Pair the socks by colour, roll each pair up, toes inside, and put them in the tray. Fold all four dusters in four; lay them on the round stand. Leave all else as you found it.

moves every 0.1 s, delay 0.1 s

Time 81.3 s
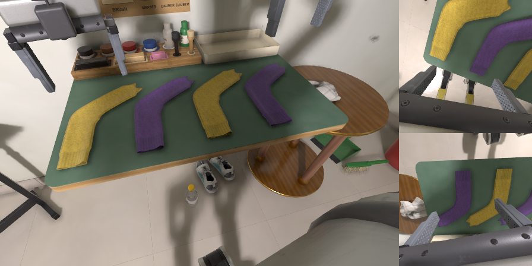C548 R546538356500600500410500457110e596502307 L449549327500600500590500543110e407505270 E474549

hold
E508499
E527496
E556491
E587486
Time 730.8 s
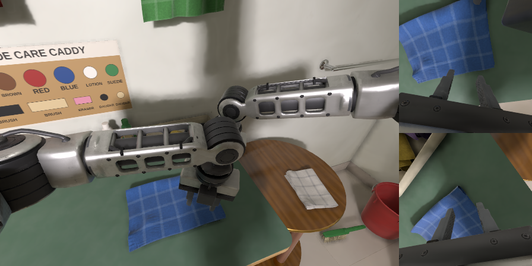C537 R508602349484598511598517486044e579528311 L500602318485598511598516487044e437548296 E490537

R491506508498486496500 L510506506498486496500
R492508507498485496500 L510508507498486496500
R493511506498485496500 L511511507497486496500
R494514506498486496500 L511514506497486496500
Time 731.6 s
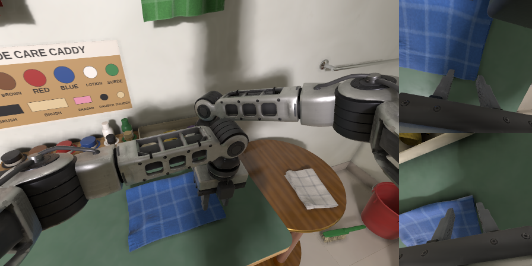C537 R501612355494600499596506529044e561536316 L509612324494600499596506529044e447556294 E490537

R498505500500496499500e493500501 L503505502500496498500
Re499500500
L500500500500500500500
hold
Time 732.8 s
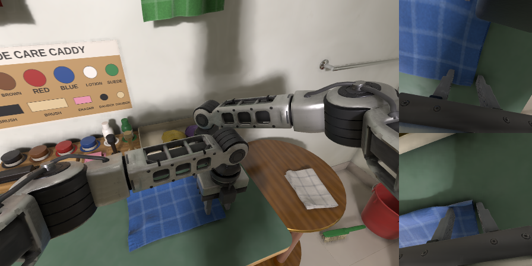C537 R502618355495600499596505528044e560538316 L510618325494600499596506528044e449558294 E490537

R500506500 L500506500
R500504500 L500503500
hold
hold
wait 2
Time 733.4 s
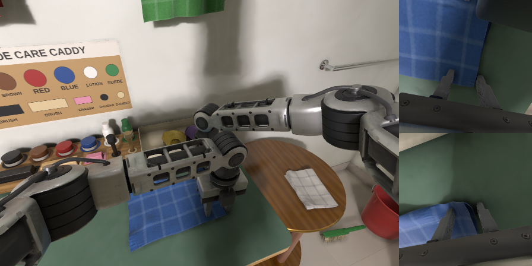C537 R502620355495600499596505528044e559540316 L510620325495600499596505528044e449559293 E490537

R500502500500500500497 L499502500500500500497
R499502500
R499502499500500500497 L499502500500500500497
R498502499 L498502500
R498502499499500500497 L498502500500500500497
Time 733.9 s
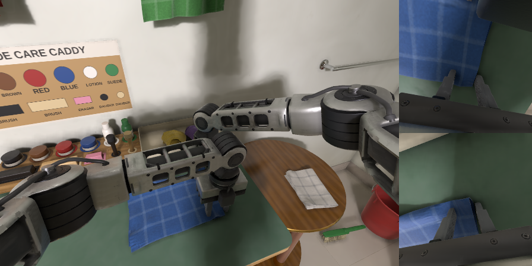C537 R502620355495600499596505528038e559540316 L510620325495600499596505528038e448560293 E490537

hold
R497502499500500500497 L499502500500500500497
L498502500
R497502499500499501497 L498502500500500500497
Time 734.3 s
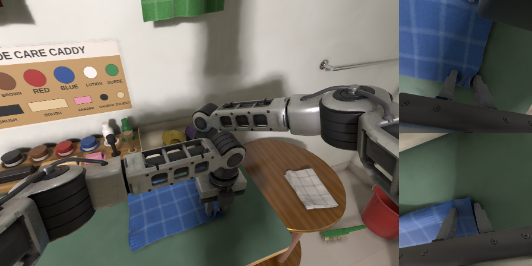C537 R501620355496600499596504527033e558540316 L509620324495600499596505528033e448560293 E490537

hold
R498502499499500500497 L498503500500500500497
hold
R498502499500500500497 L498503499500500500497
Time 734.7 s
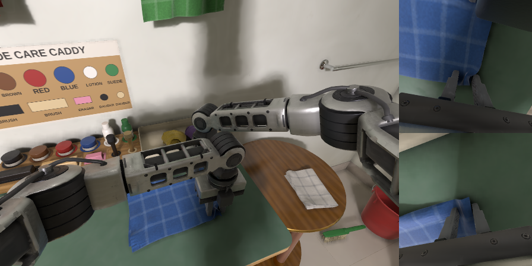C537 R500620355495600499596505528027e558540316 L509620324495600499596505528027e447560293 E490537

R498502499
R498502499500500500497 L498503500499500500497
hold
R499503499500500500497 L498503499500499500497
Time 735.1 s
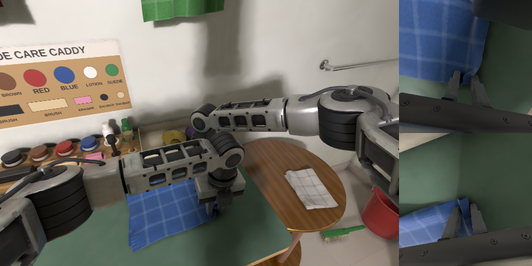C537 R500620354495600499596505527020e558540316 L509620324495600498596505527021e447560293 E490537

R498503499
R499503499499500500497 L498503500500500500497
R498503499 L497503499
R499503499500499499497 L498503500500500500497
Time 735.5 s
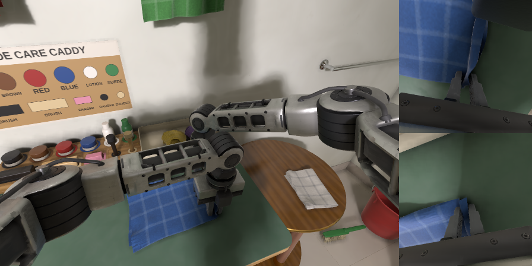C537 R499620354495600499596505527014e557540316 L508620324495600499596505528016e446560293 E490537

L498503500
R499503499500500500497 L498503500499500500497
R498503499
R498503499499500500497 L498503499500499500497
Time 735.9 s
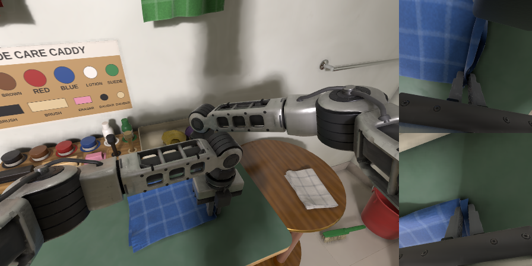C537 R499620354495600499596505528013e557540316 L508620324495600499596505527011e446560293 E490537

R497503498 L497503499
L497503499499500501497
L497503499499500501500
R498503499500500500500
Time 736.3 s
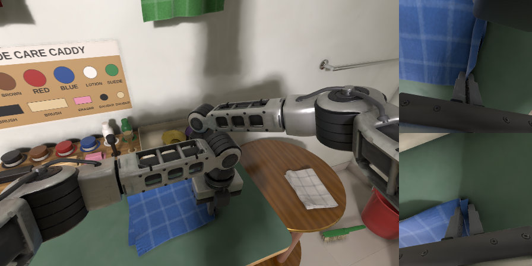C537 R498620354495600499596505528013e557540316 L507620324495600499596505528004e445560293 E490537

R497503499 L497504498
hold
hold
hold
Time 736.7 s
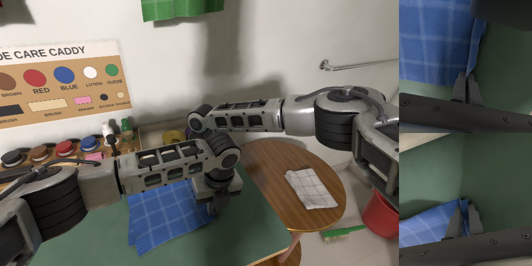C537 R498620354495600499596505528013e556540316 L507620324495600499596505528004e445560293 E490537

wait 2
R497498499 L496498498499500500500
R496491498500499499500 L495492498499500499500e492494502
R495482498501499498500 L496484498500499498500
R495476499501499497500 L496477498501499497500
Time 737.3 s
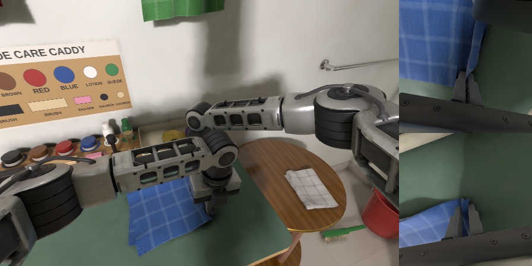C537 R497617353496600499596504528013e556540316 L506617323496600499596504528003e443559293 E490537

R497474499500500498500e497482501 L495473499500500498500
R498472499500502499500 L494472499500502499500
R499471499500503500500 L495472497500503500500
R498472499500504501500 L494472497499504501500
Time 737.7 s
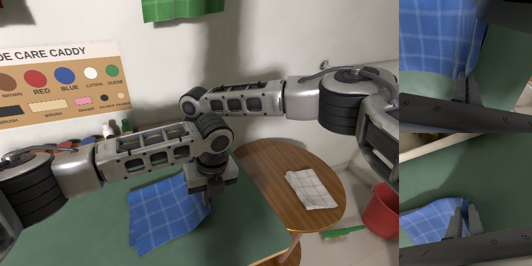C537 R496606353499600500596501527013e555533316 L504606322499600499596501527003e438555295 E490537

R498472498500505501500 L493472497499504502500
R499472498499505501500 L493472497500504502500
R500472499499504502500 L494472497499505502500e496481504
R500472499499504502500e505485498 L495473498499505502500e497473505
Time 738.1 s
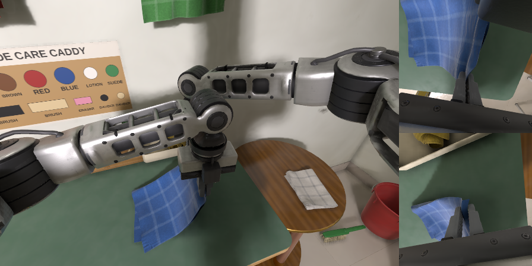C537 R495592352496600499598504520013e558526316 L501592321496600499598504520003e436547297 E490537

R501474498500507502500e505484498 L497474499500506502500e499473504
R501476498500509502500 L498475500500508502500e499475502
R504478499500510502500 L499478500500510502500e502475502
R506479500500511502500 L500480500501511502500e502480501
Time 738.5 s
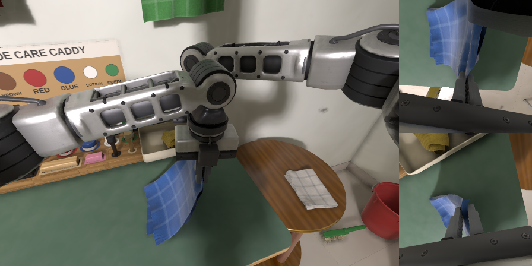C537 R496582351494600500599506510013e560520315 L499582321493600499599507510003e435538298 E490537

R509481499500511501500 L501481500501512501500e502480500
R511482499500511501500 L501481500501512501500e500477499
R513483499500511502500 L500483500501511502500e502481499
R515483499500512502500 L501484500501511502500e503486499
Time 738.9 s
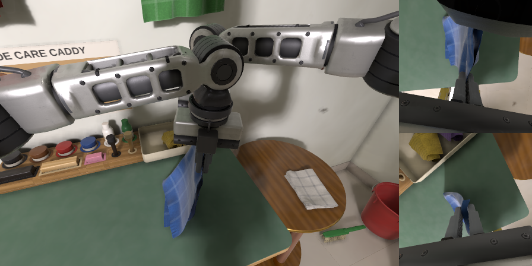C537 R500573351491600501599509491013e567515313 L500573321491600503599509491003e436526298 E490537

R516484499500512502500 L501484500501512502500e502483498
R516486498500511501500 L501485500501512501500e503481498
R517488498500511501500 L501488500501511501500e502485498
R517490498500511502500 L501489500501511502500
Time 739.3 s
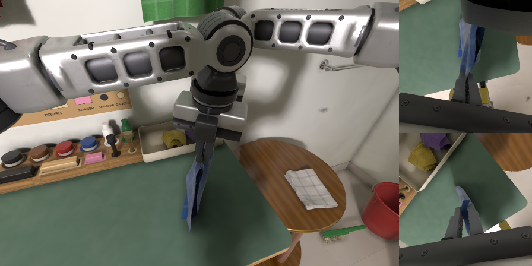C537 R508566350489599504596512474013e575512310 L500567321490599506596512474003e437519297 E490537

R517492498500512502500 L501491500501512502500
R515493497500511501500 L501493500501511501500
R509496498500506500500
R503499499500502500500 L500499500500502501500
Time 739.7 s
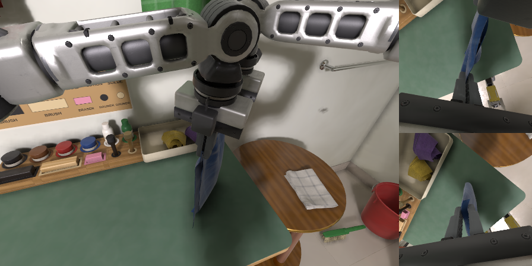C537 R513564349487599506591514461013e580511307 L500564321489599509591514461003e438518297 E490537

hold
L500500500500500500500
hold
hold
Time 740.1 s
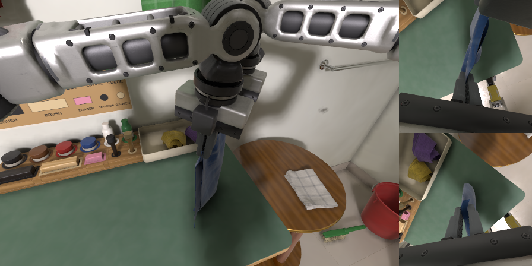C537 R514564349487599506590514460013e581511307 L500564321488599509591514460003e438517297 E490537

hold
R507498499500505501500 L502499500501505500500
R514496497501510501500 L504497500501510500500
R518495496501512501500 L506495500501512500500
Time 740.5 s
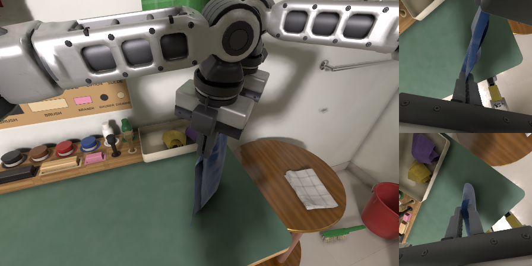C537 R516563349487599507588515455013e583511306 L501563321489599510589514456003e438517296 E490537

R518496495500511501500 L507495501501512500500
R519497495500511501500 L508496502502511501500
R520497494501512500500 L509497502502511501500
R520497493501512500500e517497487 L510497501501512500500
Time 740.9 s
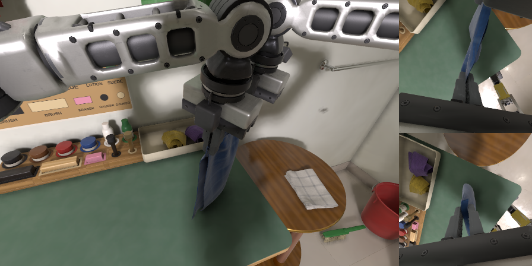C537 R524561346487599510579517441013e590511302 L504561321490599514580516442003e440517296 E490537

R520497493501512501500e517497486 L511497501501512500500
R520497493501511501500 L511497502502511500500
R520497493500511501500 L511498502502511500500
R519498492500512500500 L511498502501512500500
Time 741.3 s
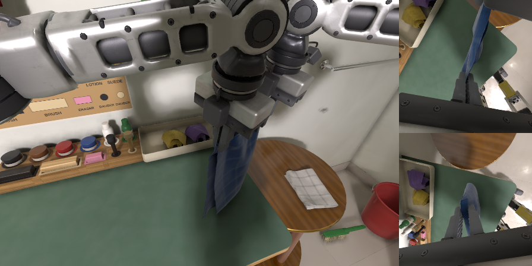C537 R532560343487598514567519428013e598510296 L509560322493598518568518429003e443516296 E490537

R518498491501512500500 L511498501501512501500
R517498490501511501500 L511499501501511501500
R517499490500511501500 L511499500501511500500
R516500490500511501500 L509500500501511500500
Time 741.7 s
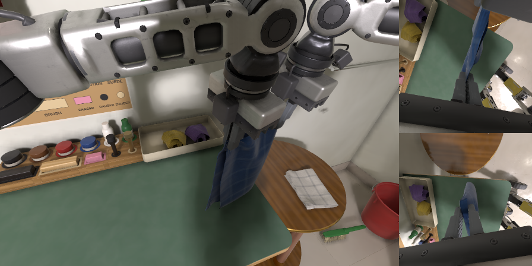C537 R541559339489598517551520417013e606512289 L514559322496598520553519417003e447516296 E490537

R515501489501512500500 L508501500502512500500
R514501488501511500500 L508502499502511500500e502499500
R512502488501510500500 L508502498501510500500e503499500
R509502490500508500500 L506502499500508500500e503499500
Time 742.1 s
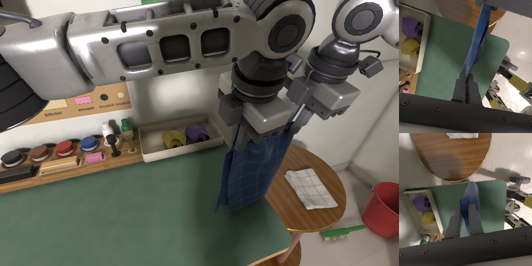C537 R547560334492598520537522410013e612515283 L518560322499597523539521410003e448516296 E490537

R506502493500506500500 L504502499500506500500
R503501497
hold
R500500500500500500500
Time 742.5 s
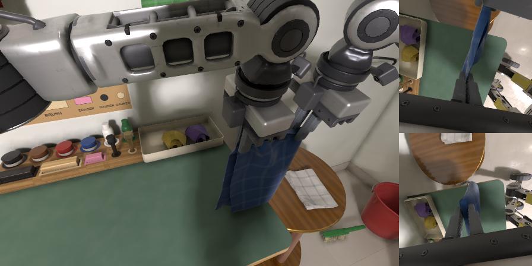C537 R549560332493598521532522408013e613515281 L519561322501597523534522408003e448516296 E490537

hold
hold
hold
L500500500500501500500
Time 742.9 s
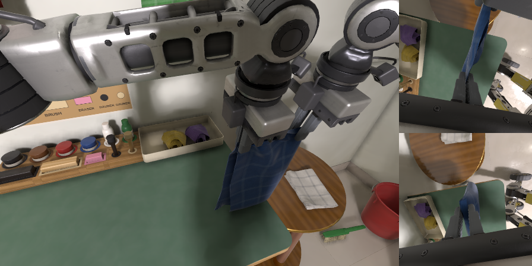C537 R549560332493598521532522408013e613515281 L519561322501597523534521408003e448516296 E490537

hold
hold
hold
hold
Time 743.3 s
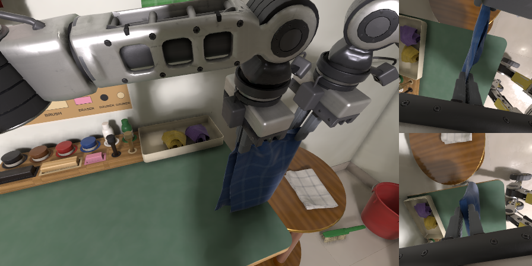C537 R549560332493598521532522408013e613515281 L519561322501597523533521408003e448516296 E490537

hold
R498496501 L498499501501500498500
R496492502501500500500 L496498502502500496500
R492489502 L494498503502500493500
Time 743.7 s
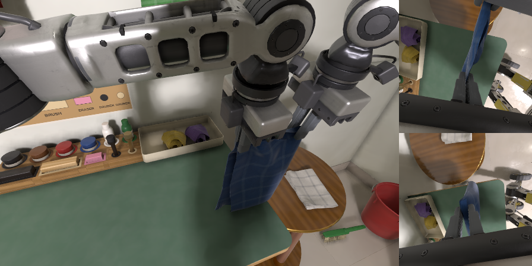C537 R548559332493597521532522408013e613515282 L518560322503597524534522408003e447516296 E490537

R491487503501500501500 L493497503503500491500
R490485504502500501500 L492497504504500490500
R489485503 L492498504504500490500
R488486503501500500500 L492498505503500490500
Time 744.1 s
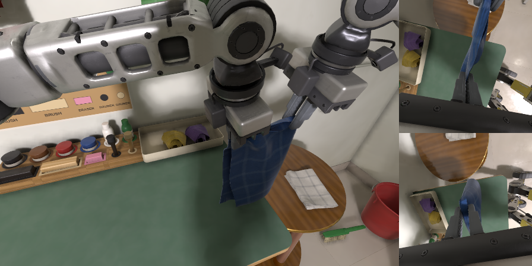C537 R544553333492597523531525408013e610512284 L515559324516594529536522409003e438518297 E490537

R489486504502500501500e491488504 L492498505503500489500
R489487504 L493499506504500489500
R489488503502500501500 L494499505504500489500
R489489504 L495500506504500490500
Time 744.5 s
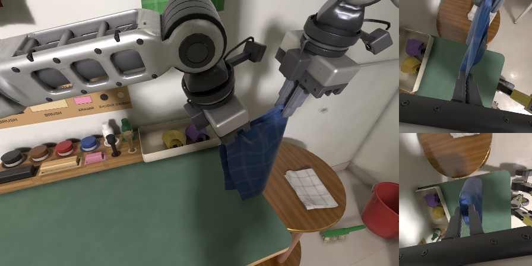C537 R538547335491596526531528409013e606507287 L512558326533588534540520411003e424524295 E490537

R489489504502500501500 L495501506504500490500
R489489504 L495502506504500489500
R489490503502501500500 L495503505503500489500
R489491504502501500500 L495504506503500489500
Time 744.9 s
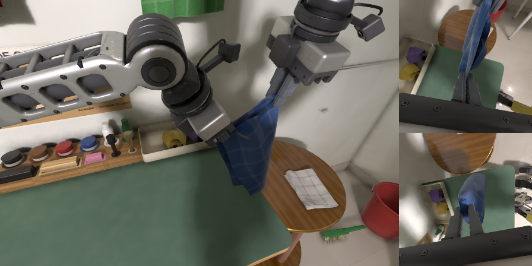C537 R533542336490595528531530410013e602504289 L510559329546579539544518412003e415531293 E490537

R489491504502500501500 L495504506504500490500
R489492504 L496505506504500490500
R489493504502500501500 L497505507503500490500
R490494505 L496506507503500490500e486516491
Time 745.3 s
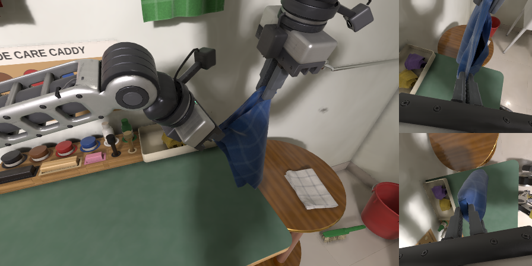C537 R528539338489595530531532410013e598501291 L509560332559569543546516413003e408539290 E490537

R490494505502500501500 L497506507504500489500e486516490
R489494504502500501500 L497506507504500489500
R489494504502501500500 L497506506503500490500
R490495505502501500500 L497507507503500490500
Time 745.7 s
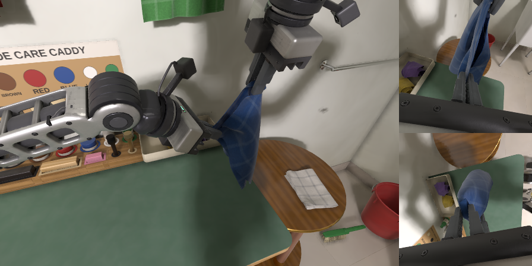C537 R524538339489594532530534411013e596500293 L508561334568556547548514413003e404544287 E490537

R490495505503500501500 L497507507503500490500
R490496504 L497507507503500490500
R491496504502500501500 L497508507503500491500
R493496504502501501500 L498507506502500493500
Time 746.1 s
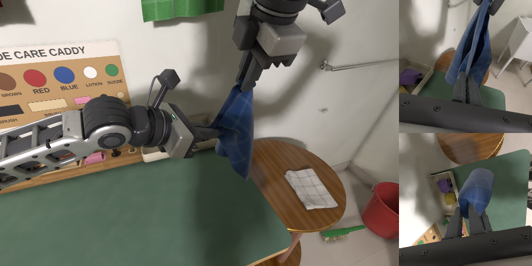C537 R519537341488593534530536412013e591499295 L507563338577540549550510414003e400554281 E490537

R495496503 L498506504501499496500
L499506502500499498500
L499505500
L499504500499500501500
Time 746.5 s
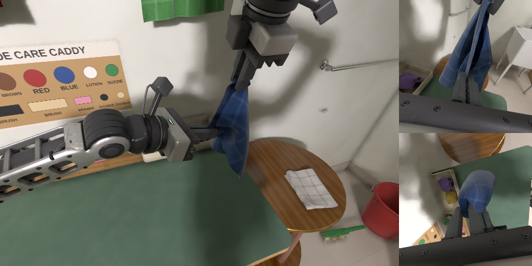C537 R517537342488593535530537412013e590498296 L507563338579535550551509414003e399557280 E490537

hold
hold
hold
hold
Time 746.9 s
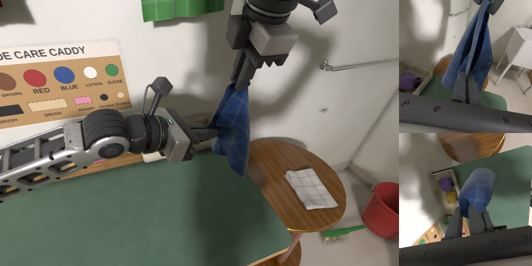C537 R517537342488593535530537412013e590498296 L507563338579535550550509414003e399556280 E490537

hold
hold
hold
hold
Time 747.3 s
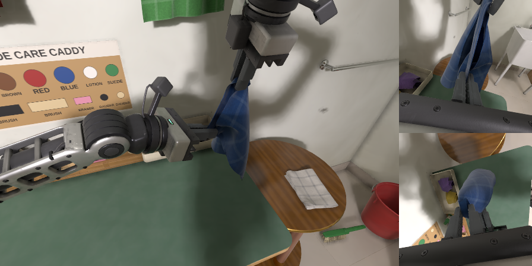C537 R517537342488593535530537412013e590498296 L507563338579535550551509414003e399556280 E490537

hold
hold
hold
hold
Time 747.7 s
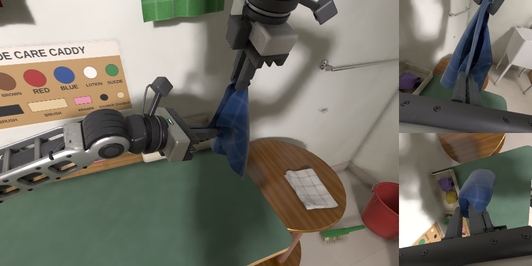C537 R517537342488593535530537412013e590498296 L507563338579535550551509414003e399556280 E490537

hold
hold
L500500500500500500500
hold
hold
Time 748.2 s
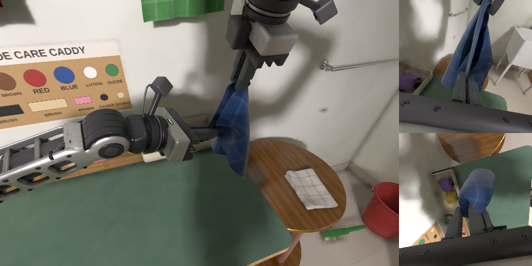C537 R517537342488593535529537412013e590498296 L507563338579535550550509414003e399556280 E490537

R500498500
hold
L500503500499500501540
L500503500499500501540
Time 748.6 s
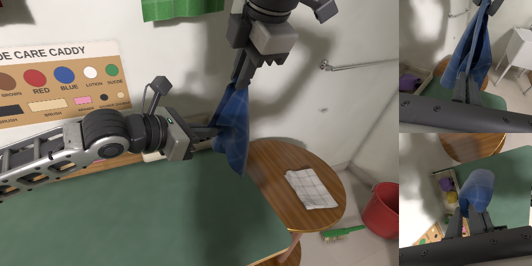C537 R517537342488593535529537412013e590498296 L507563338579534550550509414006e399556280 E490537

L500501500500500500540
L500500500500500500537
hold
hold
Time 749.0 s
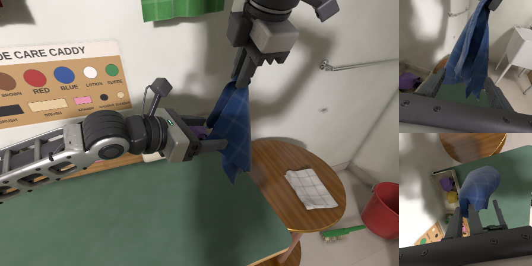C537 R517536342488593536529538412013e590498296 L507563338579535550551509414080e399557280 E490537

hold
hold
hold
hold
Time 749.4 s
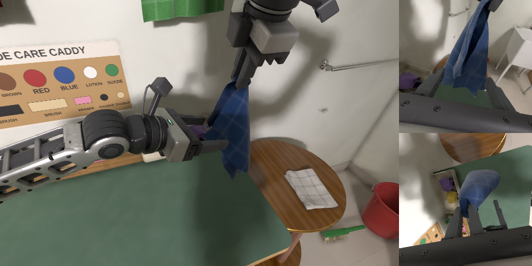C537 R517536342488593536529538412013e590498296 L507563338579535550550509414080e399557280 E490537

hold
hold
hold
L496503499500500501500
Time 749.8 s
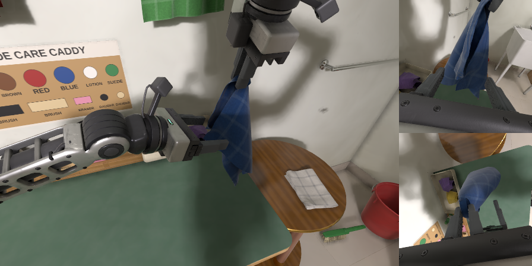C537 R517536342488593536529538412013e590498296 L507563338579535550550509414080e399557280 E490537

L491506497499500501500
L485506495499500501500
L481504494
L480503493
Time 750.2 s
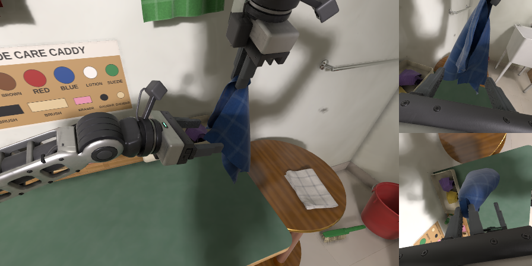C537 R517536342488593535529538412013e590498296 L503565337579537550550509414080e396556277 E490537

L482503493
L485503495
L489502496
L494501498
